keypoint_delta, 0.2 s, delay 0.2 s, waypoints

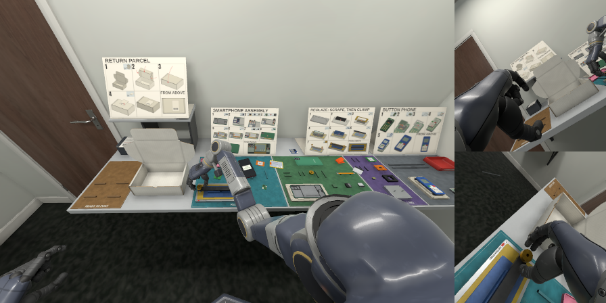R -134 602 454, 0 100 0, -98 0 -20, 34, tips 15 22 124, 24 72 125, 7 71 125, -10 40 66, -22 39 60. L -441 490 119, 11 57 81, -8 82 -57, 42, tips 15 -8 118, 15 -86 119, 7 -44 74, -10 -40 66, -21 -39 60. Base. Head -30 40. Camera 663, 0 65 76, 100 0 0

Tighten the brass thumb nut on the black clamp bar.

R500502500500501514500501485t500499500i500500500m500500500r500500499l500500500 L500500500499497502498504497t500500500i501501499m500500500r500500499l500500500 B500500500 E501500
